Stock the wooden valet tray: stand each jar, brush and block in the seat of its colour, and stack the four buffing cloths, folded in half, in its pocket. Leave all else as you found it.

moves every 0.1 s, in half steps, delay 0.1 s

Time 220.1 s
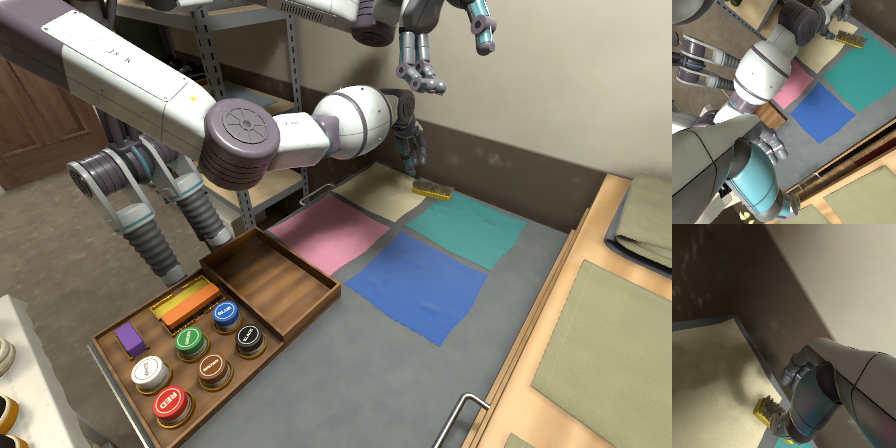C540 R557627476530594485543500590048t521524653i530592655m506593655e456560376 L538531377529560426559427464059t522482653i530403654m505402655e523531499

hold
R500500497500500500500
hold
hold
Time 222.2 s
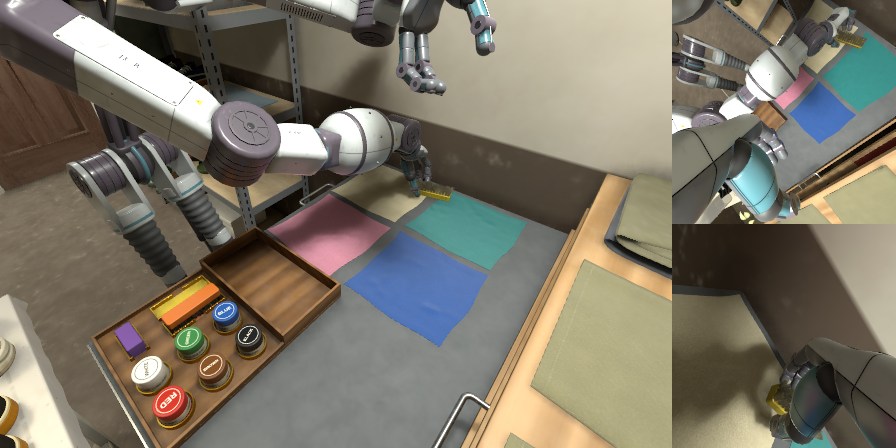C540 R563643473531594485543500590051t521522653i530594655m506594655e454564385 L538531377529560426559427464059t522482653i530403654m505402655e523531499

Rt500505500m500495500
Rt500504500i500495500m500495500
Rt500503500i500495500m500495500
Rt500503500i500495500m500495500
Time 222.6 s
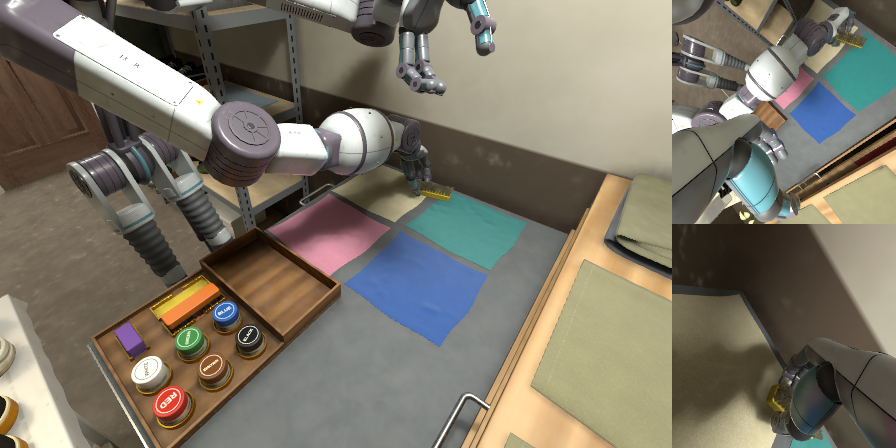C540 R563643473531594485543500590039t521528653i530588655m506587655e454564385 L538531377529560426559427464059t522482653i530403654m505402655e523531499

Rt500504500i500495500m500495500
Rt500504500i500495500m500495500
Rt500504500i500495500m500495500
Rt500502500i500499500m500499500
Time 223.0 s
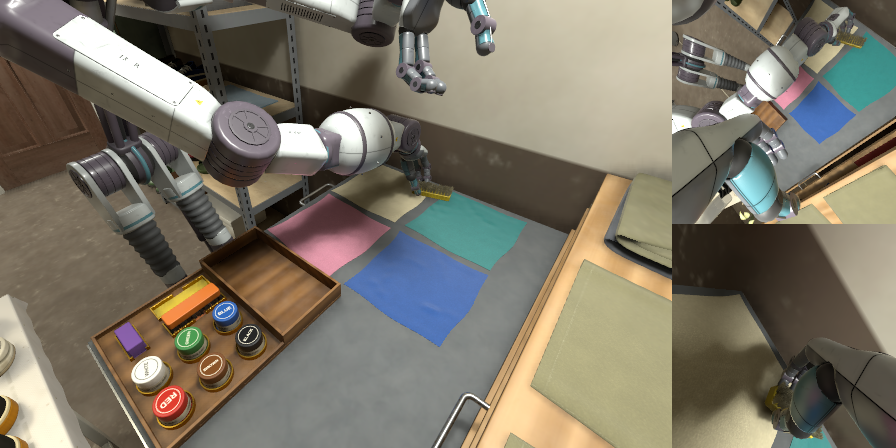C540 R563643473531594485543500590031t521530653i530582655m506582655e454564385 L538531377529560426559427464059t522482653i530403654m505402655e523531499

Rt501509498i499496498m500498498
Rt501515496i499492497m500496497
Rt501517496i500490497m500495498
Rm501494498
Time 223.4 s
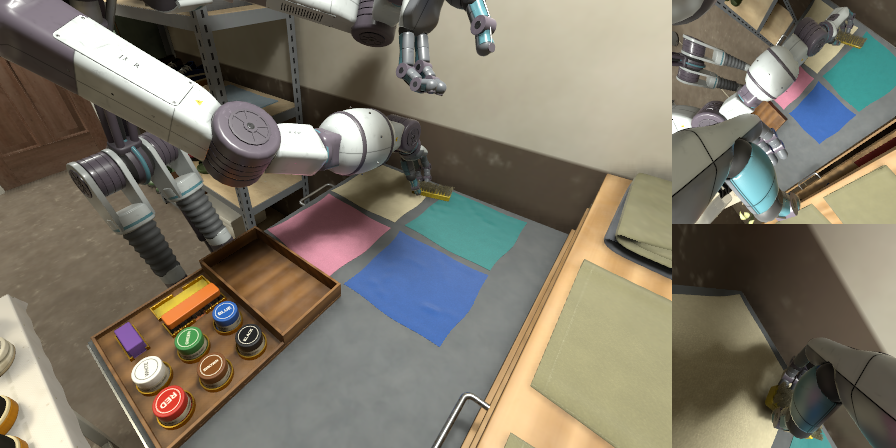C540 R563643473531594485543500590029t522532653i529582654m505582654e454564385 L538531377529560426559427464059t522482653i530403654m505402655e523531499

hold
hold
R499490498
R497478495
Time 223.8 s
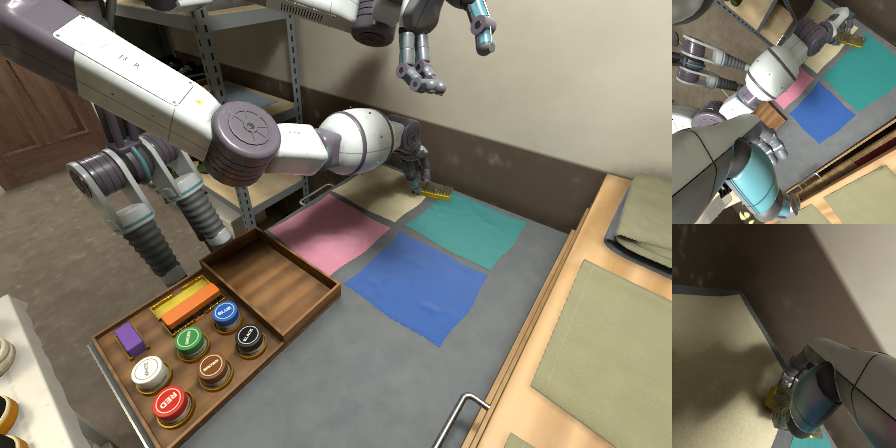C540 R563643473531594485543500590029t521532653i530581654m506582654e454564385 L538531377529560426559427464059t522482653i530403654m505402655e523531499

R488456489
R476442480e499488440
R459432465501502502500e492490415
R447432452504502502500e480494402
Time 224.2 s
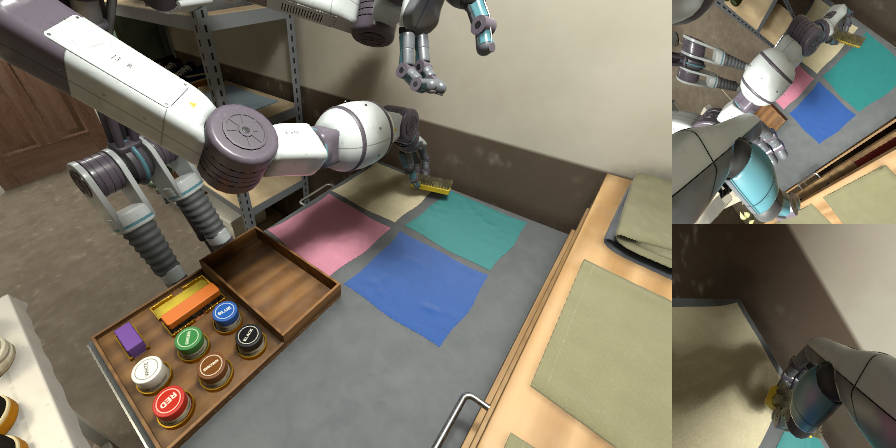C540 R560634471531594485543500590029t521532653i530581654m506582654e454563378 L538531377529560426559427464059t522482653i530403654m505402655e523531499

R440444435513506508500e464506393
R443456422521510512500e453514391
R447470413526514516500e442522396
R451476412529516517500e437522403
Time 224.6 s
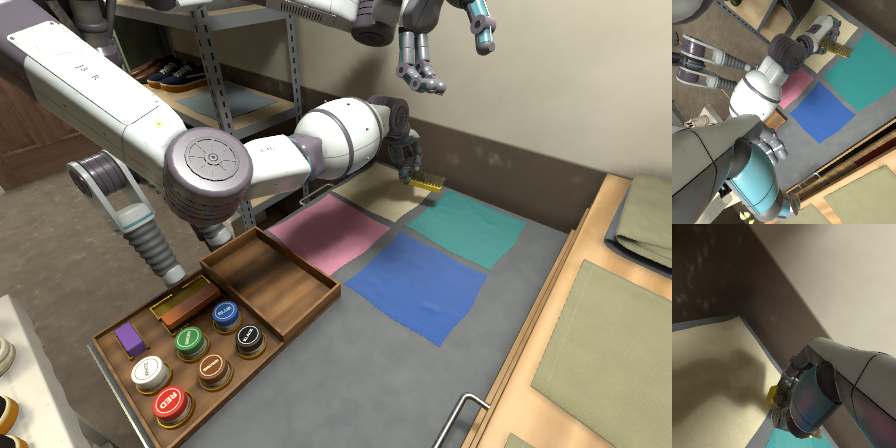C540 R548623458526596493548493587029t521532653i530581654m506582654e448563357 L538531377529560426559427464059t522482653i530403654m505402655e523531499

R457478413531516517500
R456480416531516517500
R457482420531516517500
R458480422531516517500
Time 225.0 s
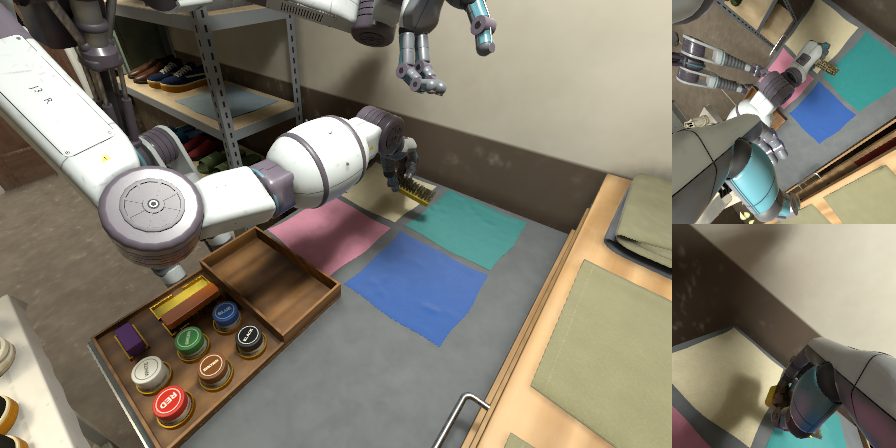C540 R538619442516598511559481579029t521532653i530581654m506582654e435568339 L538531377529560426559427464059t522482653i530403654m505402655e523531499

R459482424531516517500
R461484423531516517500
R460486425531516517500e427510444
R461486427531516517500e427508448
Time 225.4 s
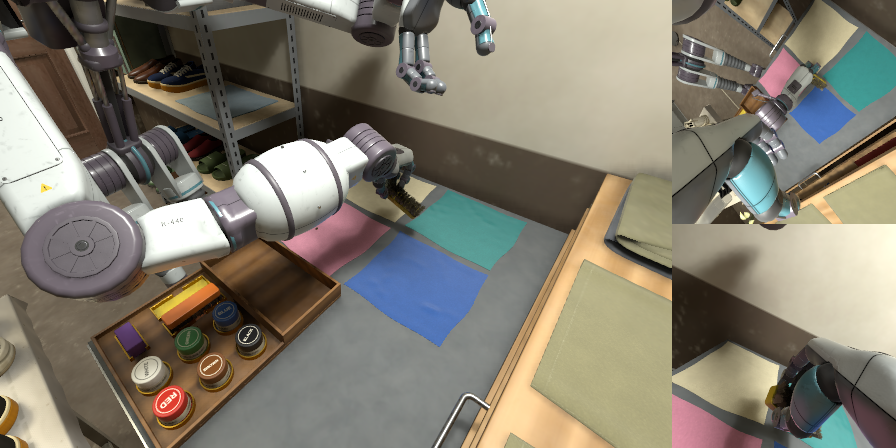C540 R530615428508595531569473567029t521532653i530581654m506582654e420571326 L538531377529560426559427464059t522482653i530403654m505402655e523531499

R462484429533516516500e426510454
R462486431533516516500
R462488431531516517500
R463486433531516517500
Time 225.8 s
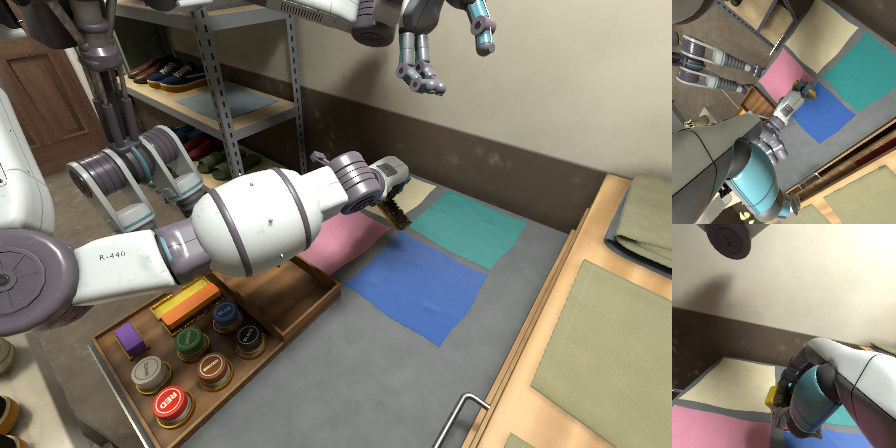C540 R522611414502586550579468552029t521532653i530581654m506582654e405573316 L538531377529560426559428464059t522482653i530403654m505402655e523531499

R463486433531516517500
R463488433530516515500
R463488433530516515500
R461488434530516515500e427508483
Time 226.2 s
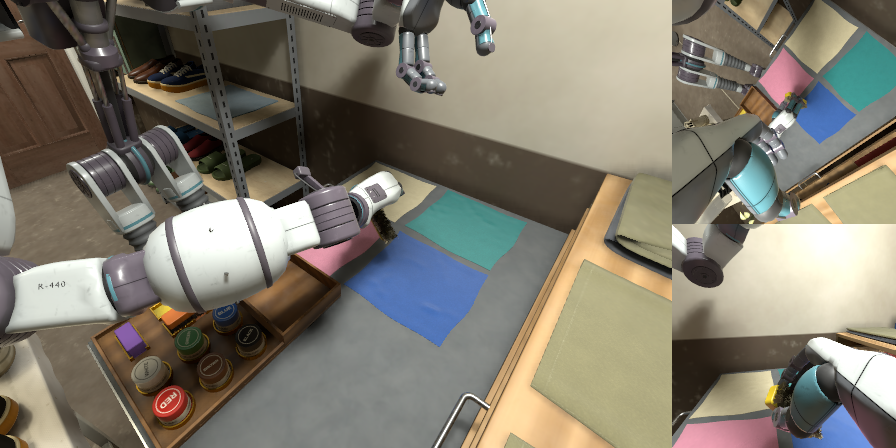C540 R515608402500574567588468535029t521532653i530581654m506582654e390576311 L538531377529560426559427464059t522482653i530403654m505402655e523531499

R461488434533516516500e428508487 L494506499500500503500
R461488434533516516500 L488514496499500508500
R460490433531514517500 L474532491498500514500
R460490433530514515500 L463546489497500519500
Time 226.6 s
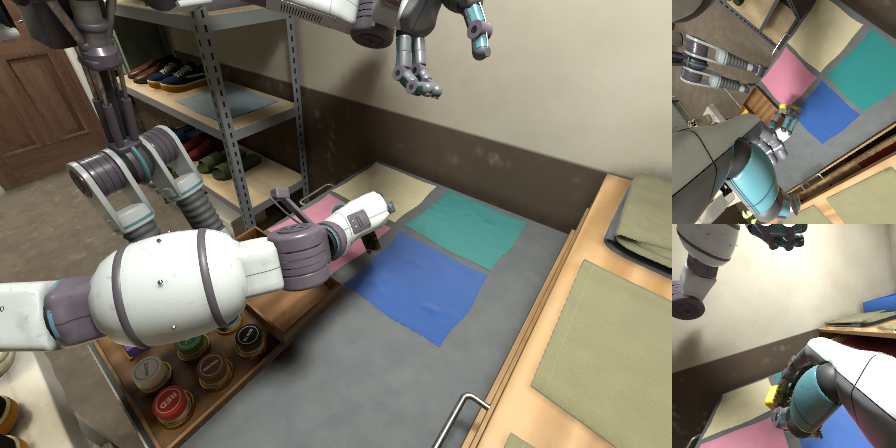C540 R507605389501558582594472518029t521532653i530581654m506582654e375578308 L537533377527561425561429465059t522482653i530403654m505402655e523532499

R460488433530516515500 L451560486495500528500
R459488434532516514500e431502495 L444568483494498533500
R459486434533516516500t502516496m500495499 L440572481494500536500
R457486432533516516500 L440572481494500536500
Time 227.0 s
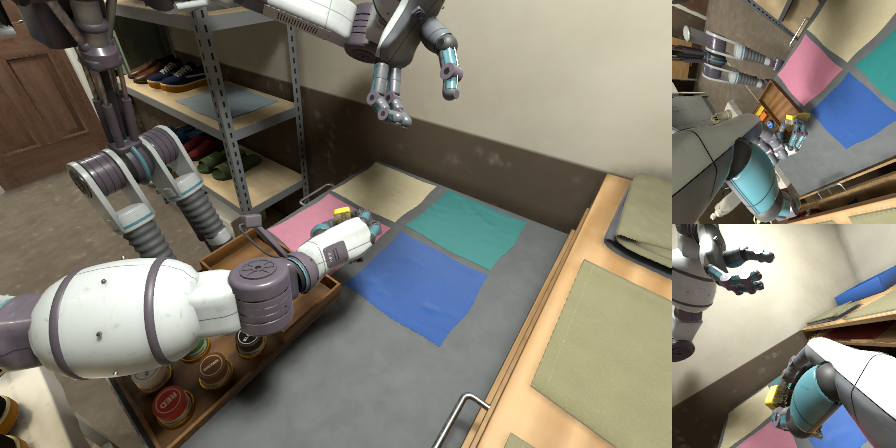C540 R499601376506539592598480502029t521532653i530581654m506582654e361579307 L526545374516563424574441467059t522482653i530403654m505402655e520541499

R456486430530516515500 L441572482492500537500
R455486429530516515500 L441572482491500536500
R454486427530514515500 L443574484492500535500
R451484427533514516500e434486497 L441572482492500535500
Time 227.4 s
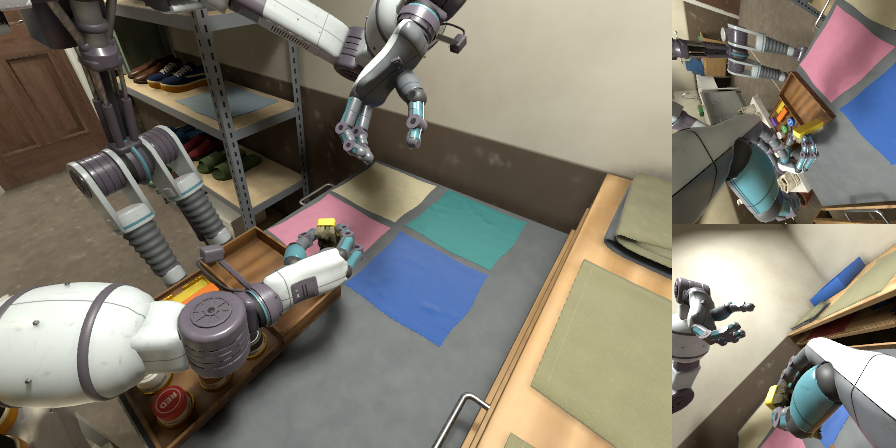C540 R491598361513520597599492488029t522532653i530581654m506582655e347578307 L513559370501561420587460470059t522482653i530403654m505402655e513555500

R450484425533516516500e433480495 L441574482494500536500
R452484424532516514500e434482500 L441574482494500536500
R454484427528514512500e439496514 L441574482492498535500
R459486438525512512500e448510527 L440576484492498535500
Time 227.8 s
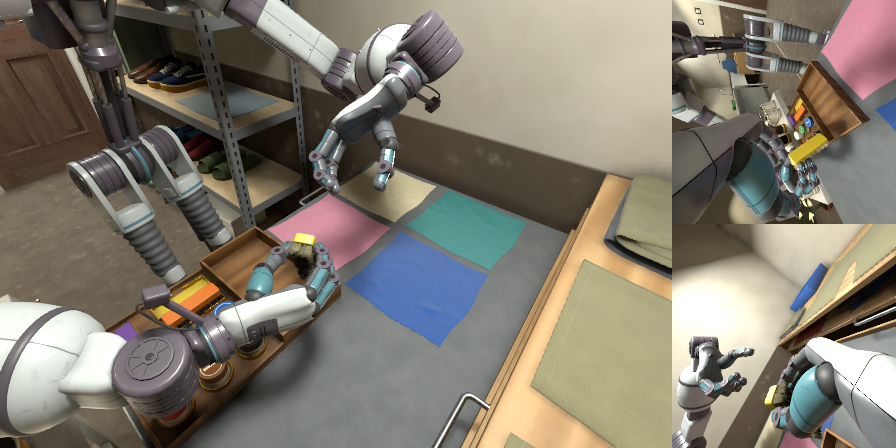C540 R481593346523501597597506477029t522532653i530581654m506582655e333574306 L501573366486556418594482472059t522482653i530403654m505402655e504568500

R469490456519508509500e461514527 L440576484492500535500
R481492472512504506500e478512520 L441574482492500535500
R492498486 L445570485495500531500
L454560486494498526500
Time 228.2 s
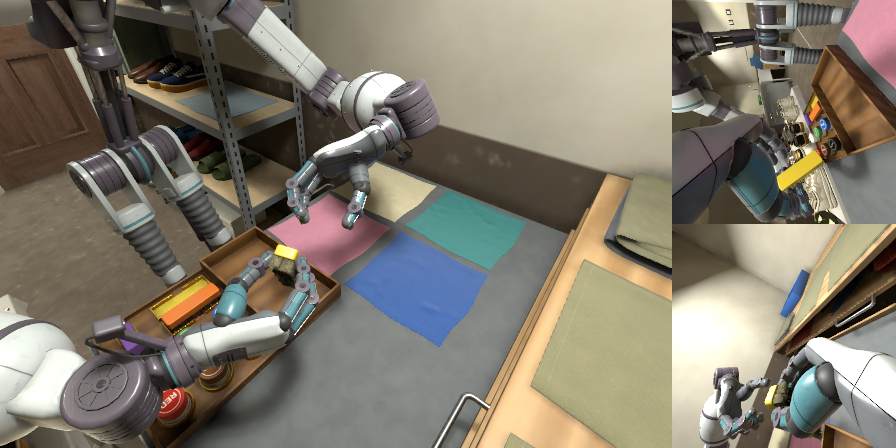C540 R476591337528492596595515473029t522532653i530581654m506582655e325576310 L488588363475547416596503473059t522482653i530403654m505402655e493580500

L469540490495498518500
L479526495498500511500
L490510497499500506500
hold
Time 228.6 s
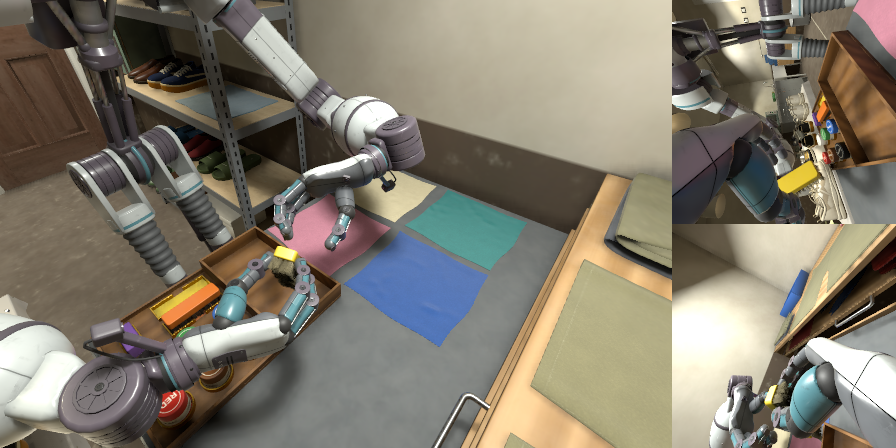C540 R476591337528492596595515473029t522532653i530581654m506582655e324576311 L482595361470542414595514473059t522482653i530403654m505402655e485587499

hold
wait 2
L496502498t500497500i500503500m500503500
L493504493t500495500i500502500m500502500
L485506486500500497500t500498500i500501500e503500493
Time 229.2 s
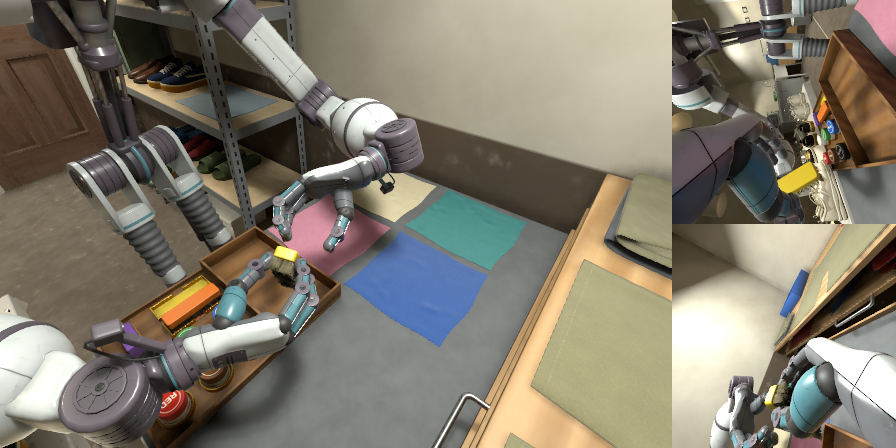C540 R476591337528492596595515473029t522532653i530581654m506582655e325576311 L481595360470541414595515473058t522481653i530403654m505403655e484588499

L481508479t500498500i500501500m500501500
L479510473t500494500i500504500m500503500
L478514469t500499500i500500501m500501500
L483514468t500501500i500500501
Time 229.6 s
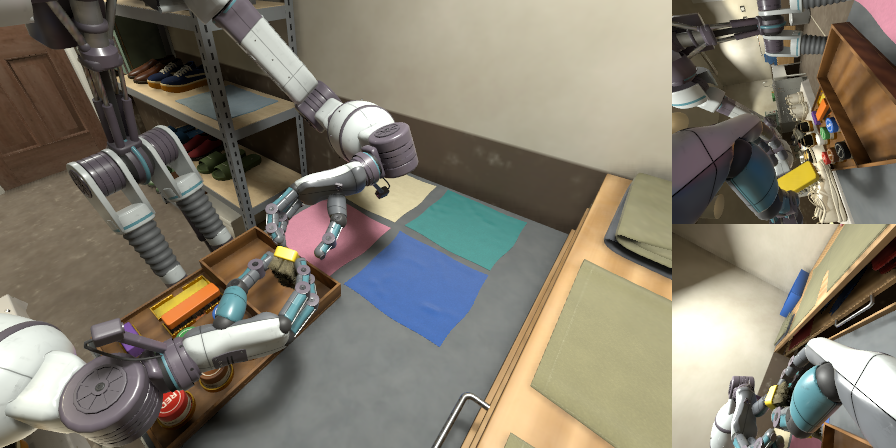C540 R476591337528492596595515473029t522532653i530581654m506582655e324576311 L478597357470542414595513473051t522477653i530406654m506405655e484589496

L487514470i500499500
L494510477
L498508487t500501500
L499502496
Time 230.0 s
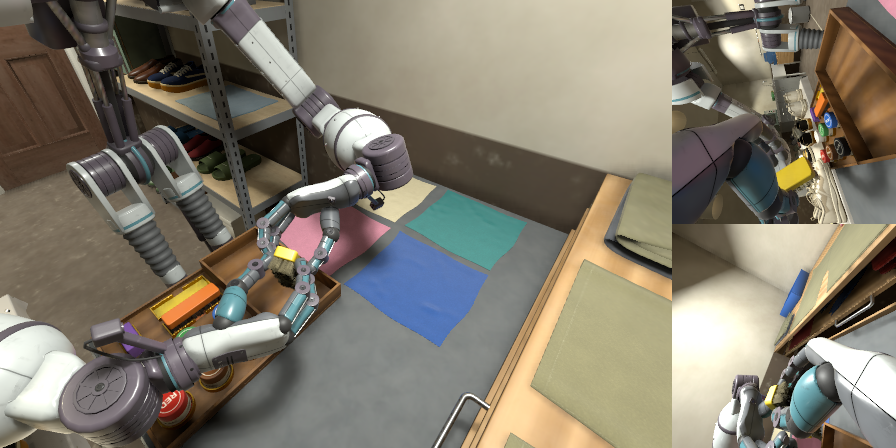C540 R476591337528492596595515473029t522532653i530581654m506582655e325576311 L475600351470542414595514473052t522478653i530406655m506406655e483590491

hold
hold
Lt500497500i500503500m500504500
Lt500495500i500505500m500505500
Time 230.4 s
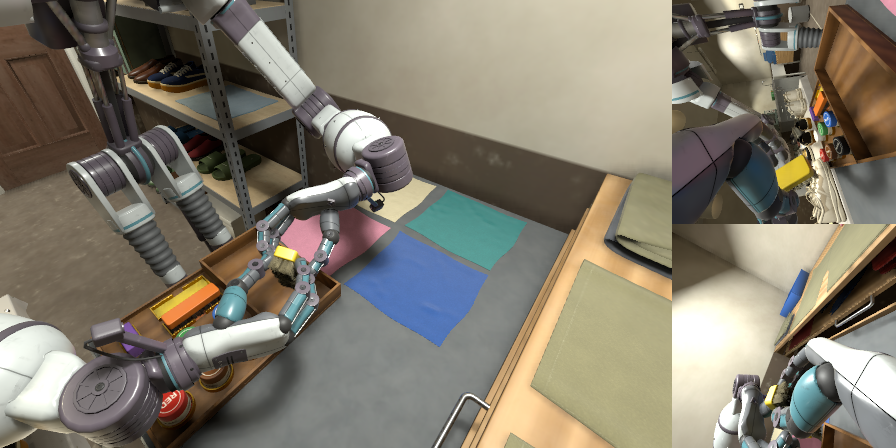C540 R476591337528492596595515473029t522532653i530581654m506582655e325576311 L475600350470542414595513473052t522478653i530406655m506406655e482590491

Li500505500m500505500
Lt500496500i500505500m500505500
Lt500496500i500505500m500505500
Li500505500m500505500
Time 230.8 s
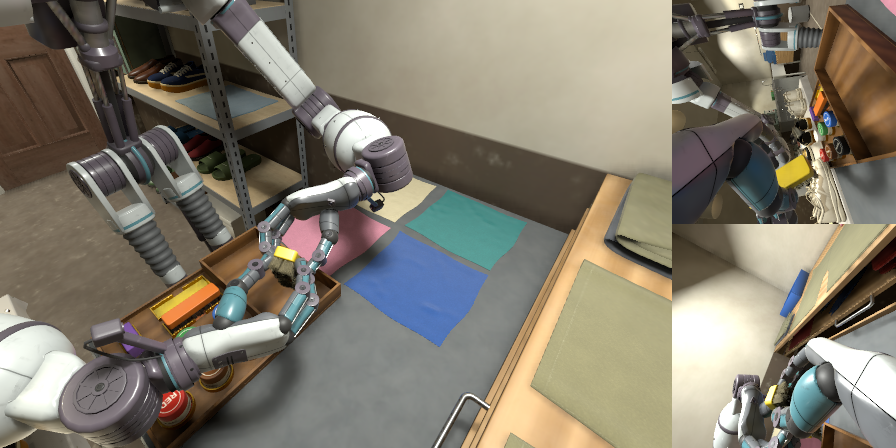C540 R476591337528492596595515473029t522532653i530581654m506582655e324576311 L475600350470542414595513473042t522473653i530412655m506411655e482590491

Lt500496500i500505500m500505500
Lt500496500i500505500m500505500
Lt499501500i500505500m500505500
Lt499499500i500501500m500501500
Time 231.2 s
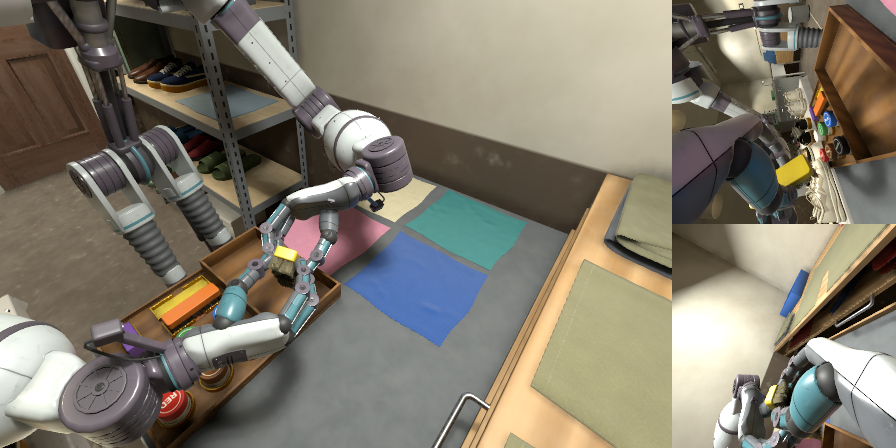C540 R476591337528492596595515473029t522532653i530581654m506582655e324576311 L475600350470542414595513473032t522470653i530418655m506418655e482590491

Lt500492499i500504499m500502499
Lt501483496i500507497m500503498
Lt502479495i500511497m500506498
hold
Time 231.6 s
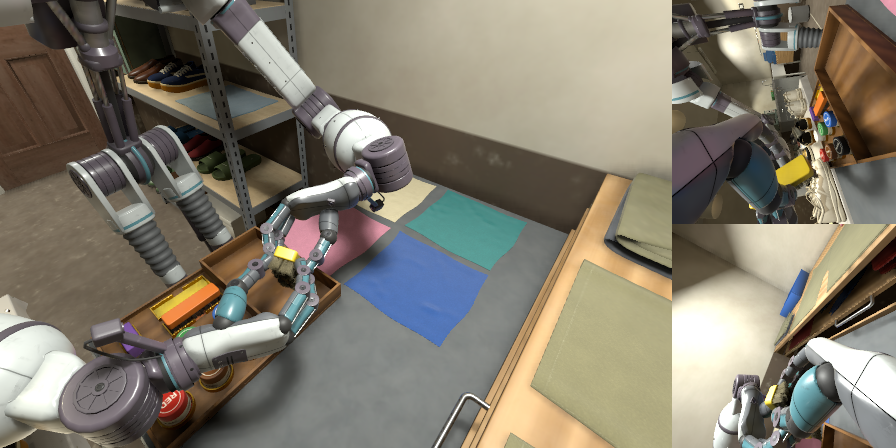C540 R476591337528492596595515473029t522532653i530581654m506582655e325576311 L475600350470542414595513473030t522469653i530419654m506419655e482590491

Li500512497m501507498
R500500500
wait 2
Rt501508498i500495499m500497499
Rt501500500i500499500m500499500
Rt500499500i500501500m500501500
hold
Rt500500499i500501500m500502500
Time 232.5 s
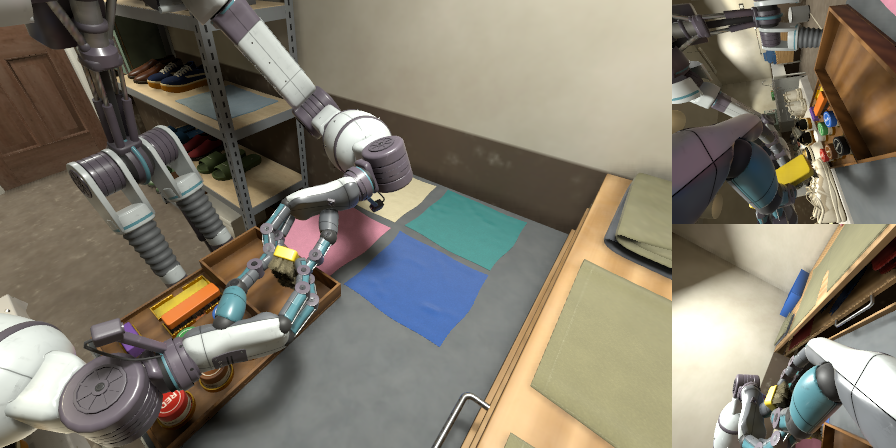C540 R476591337528492596595515473032t522530653i530582654m506582655e324576311 L475600350470542414595513473029t522468653i530419654m506419655e482590491

Rt500499500i500501500
Rt500495500i500505500m500505500
Rt500491500i500509500m500509500
Rt500490500i500511500m500511500
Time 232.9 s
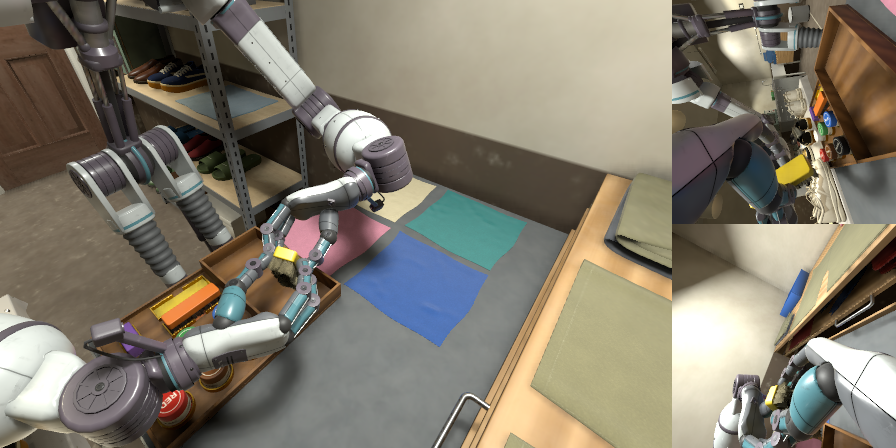C540 R476591337528492596595515473038t522528653i530586654m506586655e324576311 L475600350470542414595513473029t522468653i530419654m506419655e482590491

Rt500494500
Ri499504500
hold
hold
Rt500501500
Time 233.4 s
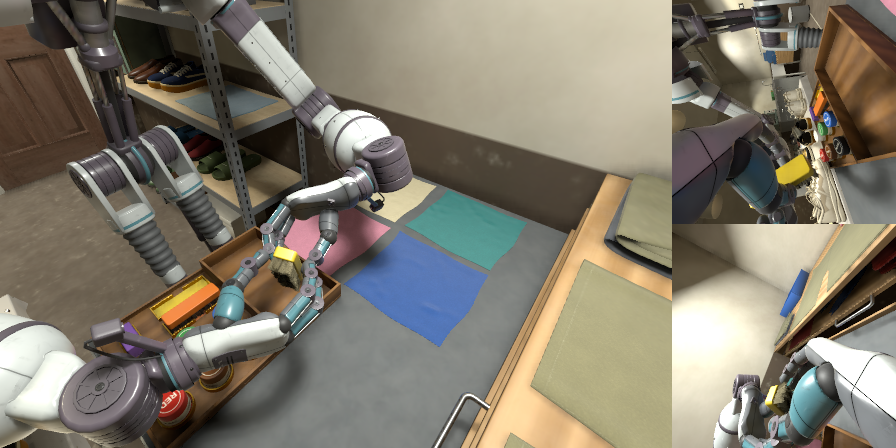C540 R476591337528492596595515473055t522521653i530595654m506596655e324576311 L475600350470542414595513473029t522468653i530419654m506419655e482590491

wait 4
R498500497
R496502488
R492502474
R489502459 Lt503481495m500507497
R483504448495498496500
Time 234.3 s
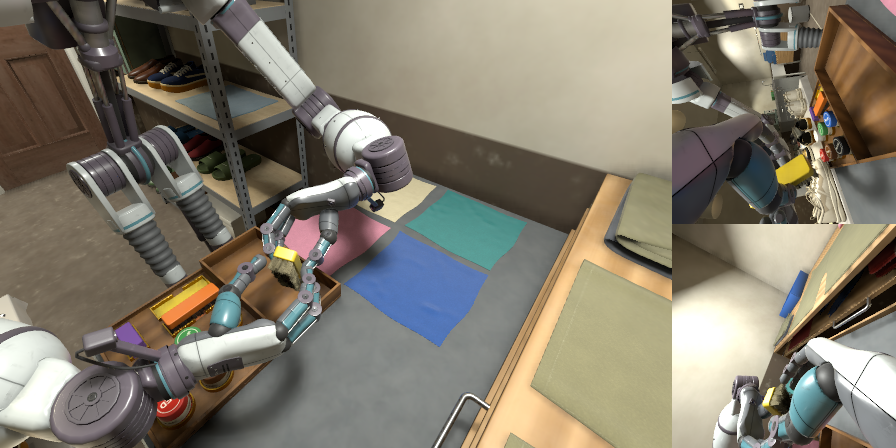C540 R475591334528492596595515473055t522521653i530595654m506596655e324576311 L475600350470542414595513473029t522468653i530419654m506419655e482590491

R479508442487492492500
R478506447479488488500e513488484 L496500501500500497500
R478504462474486484500e516488484 L491502501504502495500
R483504475472486481500e515492487 L480504507510506493500
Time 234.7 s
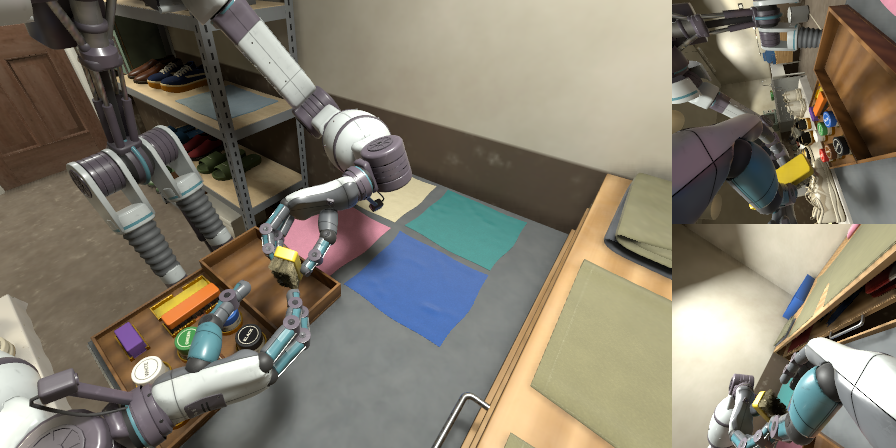C540 R470593323523500597597506477055t522521653i530595654m506596655e325574309 L475600350471542414596512473029t523468653i530419655m506419654e482590491

R482504481472484481500 L465504512515510490500
R483504483472484481500 L451506517520514486500
R485500481470484482500 L442506518525518483500
R484504484470484482500 L438510519526520482500
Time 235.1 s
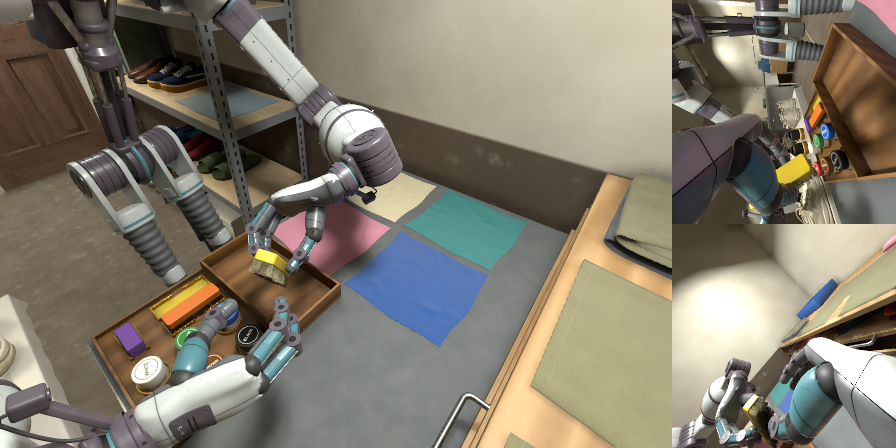C540 R466594320514517598599489488055t522521653i530595654m506596655e328573307 L467601353469554422594508468029t523468653i530419655m506419654e485588491

R483502483472484481500 L436510520528520481500e531474474
R484504484473486482500 L436508520528520481500e530474467
R484502484471486483500 L436506520528520481500
R484502487470484482500 L435510519528520481500
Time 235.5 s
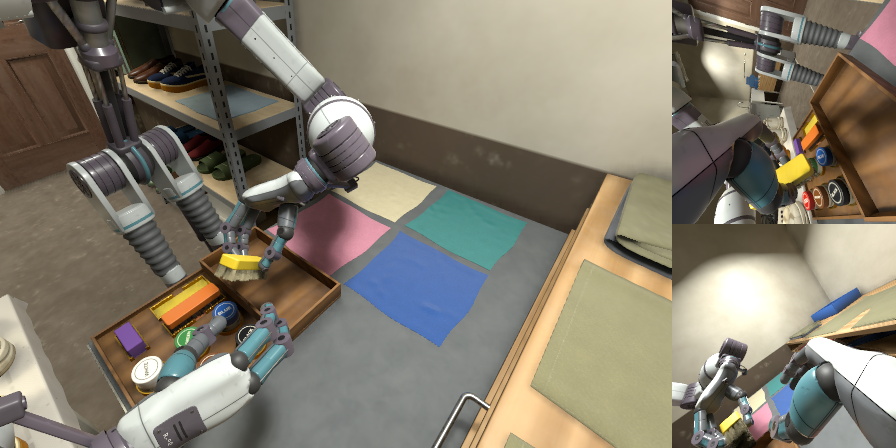C540 R463596316508535593597476501055t522521653i530595654m506596655e330572305 L455604358468571438590502456029t523468653i530419655m506419654e491583486

R482502485470484482500 L434510517528520481500
R484504487472484481500 L434510517528520481500
R484504484473486482500 L433510520528520481500
R485502486473486482500e501482487 L432510521528518481500
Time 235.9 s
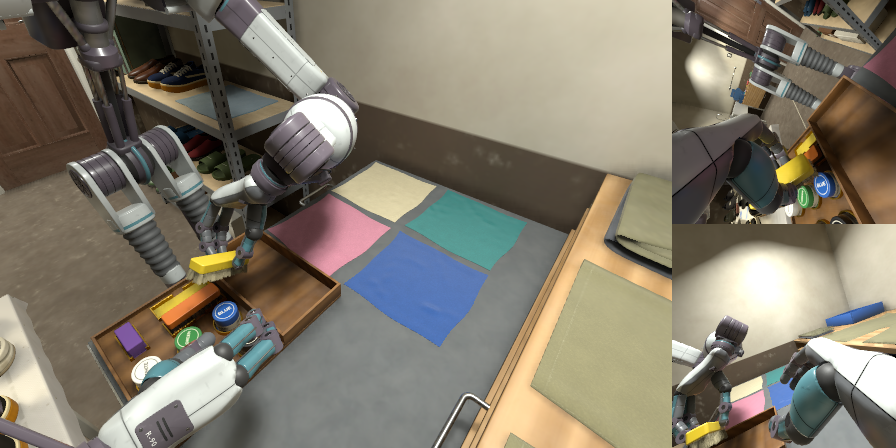C540 R459597313504552585592465517055t522521653i530595654m506596655e331570303 L442607363472586456583499445029t523468653i530419655m506419654e494580476

R484502487470484482500 L429512520528518481500
R482502488470484482500 L425516518526516482500t500481495
R482506488470484482500 L417526517524514486500e484502435
R481504487471486483500 L414532514518508490500e496490442
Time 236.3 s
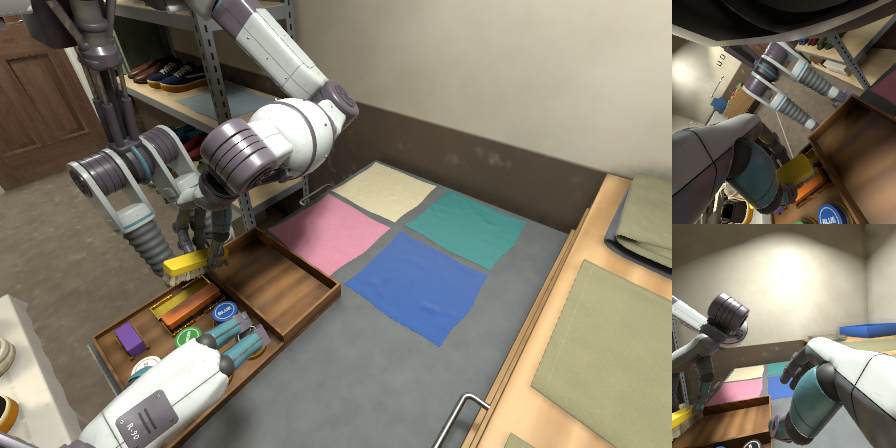C540 R456599310504568574585459534055t522521653i530595654m506596655e331566301 L428611368481595476576499435029t523468653i530419655m506419654e493579463

R481502487471486483500 L416538512511504492500e493494456
R481502487472486481500 L428544512508502494500
R482504488472484481500 L442550511505500497500
R482504488472484481500 L465544505
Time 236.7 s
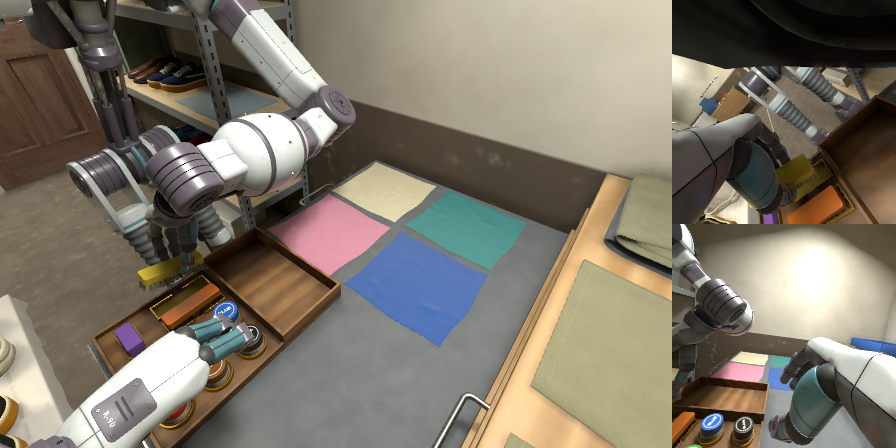C540 R452600307507580559575457550055t522521653i530595654m506596655e329564299 L412619371486598484574500433029t522468653i530419655m506419654e490579453

R481504487471484483500 L485534503500500500500
R479508488471486483500 L498520501
R478508486471486483500
R479506488473486482500 L502502499
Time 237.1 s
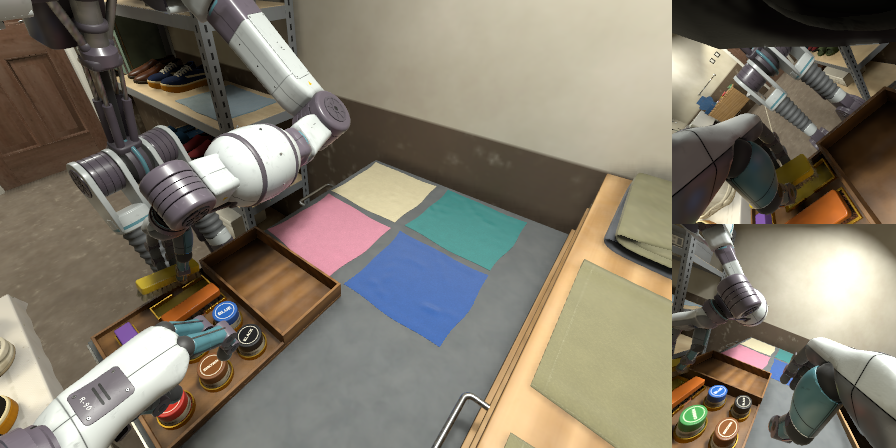C540 R449602303512590543564460566055t522521653i530595654m506596655e325561298 L409625371486598485574500433029t522468653i530419655m506419654e487582453

R481504487477488484500
R486506490482490488500 L500500500
R491504494487492492500e488486496
R493502497
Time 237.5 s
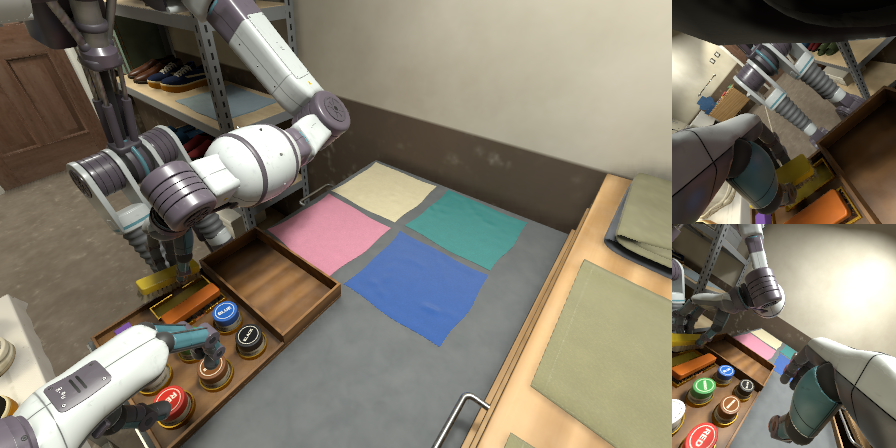C540 R445603300519594530554465576055t522521653i530595654m506596655e320558298 L409625371486598484574500433029t522468653i530419655m506419654e487582453

hold
R500502500500500500500
hold
hold
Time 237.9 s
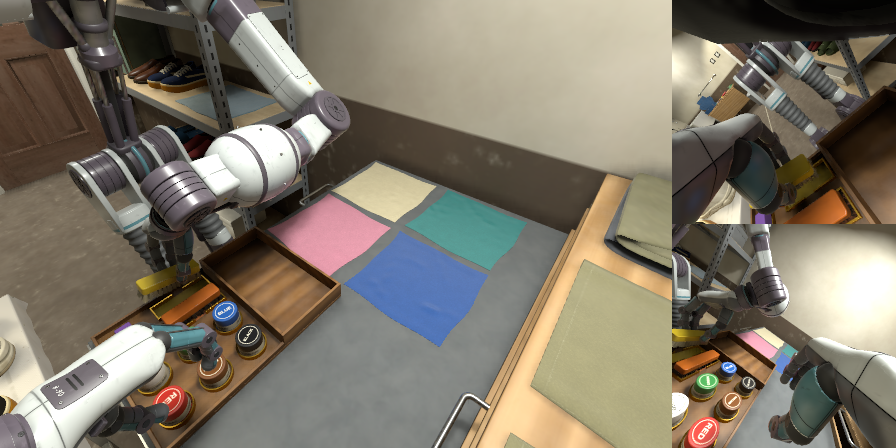C540 R445603300519594528553466578055t522521653i530595654m506596655e319557298 L409625371486598484574500433029t522468653i530419655m506419654e487582454

L500500500502500499500
L498502501503500498500
L497506500507500495500
L496508501509500491500
L497512502512500489500
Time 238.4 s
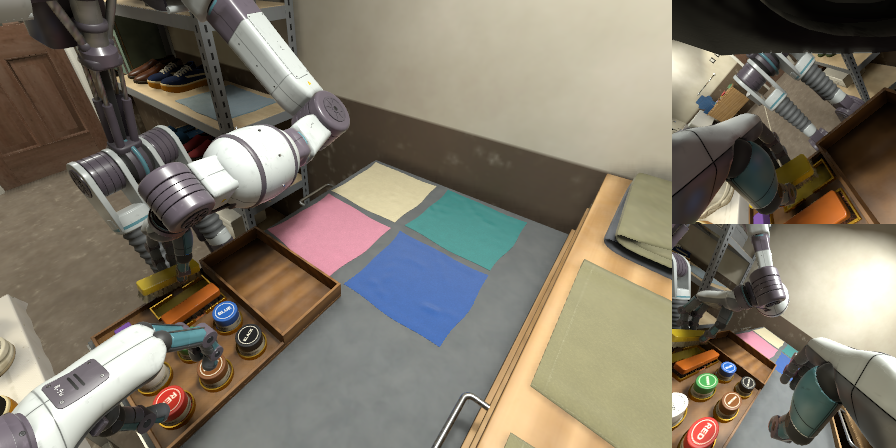C540 R445603300519594528553466578055t522521653i530595654m506596655e320557298 L409626371488598487574500433029t522468653i530419655m506419654e486581452

L495516503514500488500
L497522502514500488500
L496526501512500489500
L497528500509500491500
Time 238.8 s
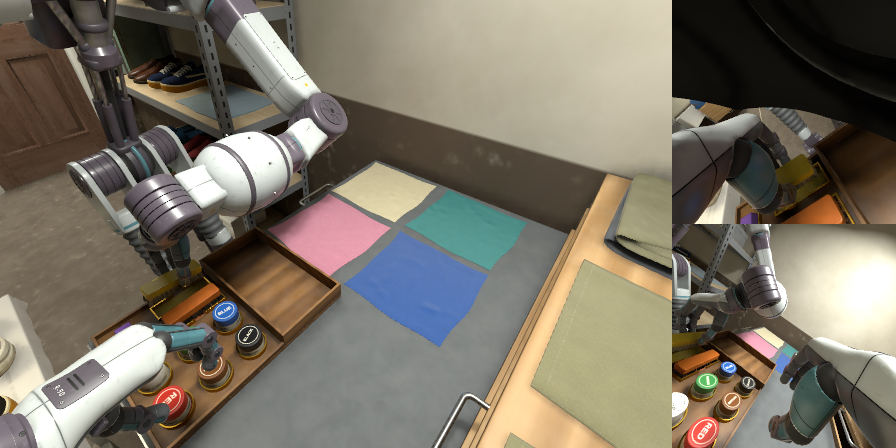C540 R445603300519594528553466578055t522521653i530595654m506596655e320557298 L409629372496600495574500433029t522468653i530419655m506419654e485581447

L498522501507500495500
L498514501503500498500
L498508501502500499500
hold
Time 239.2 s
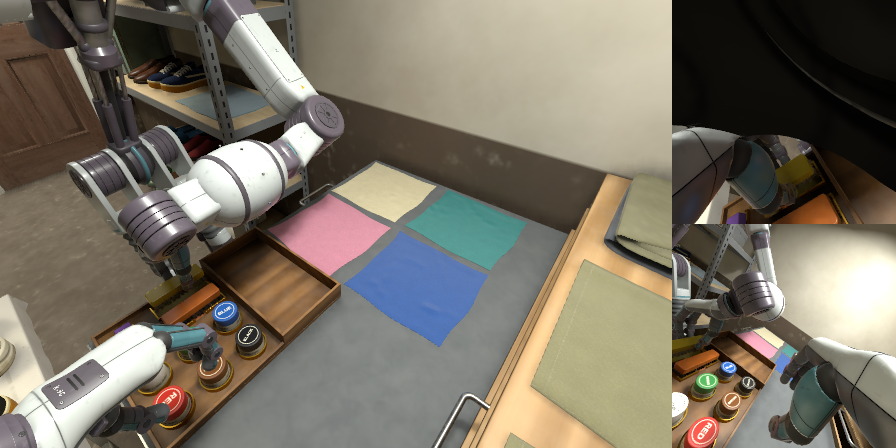C540 R445603300519594528553466578055t522521653i530595654m506596655e320557298 L409634373500600500574500433029t522468653i530419655m506419654e483581444

L500502500
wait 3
L502502499
L502504499
L502508499
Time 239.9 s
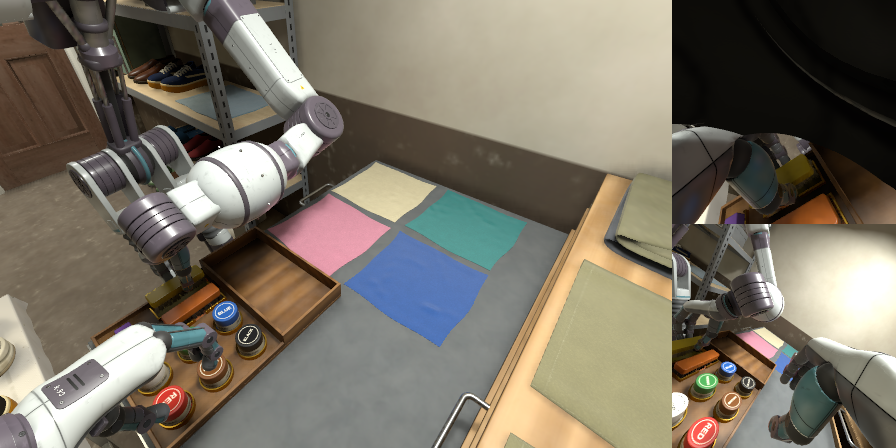C540 R445603300519594528553466578055t522521653i530595654m506596655e320557298 L409634373500600500574500433029t522468653i530419655m506419654e482582444

L500508500
L500508500t502481495i499513496m500507498
L500506500
L500506500
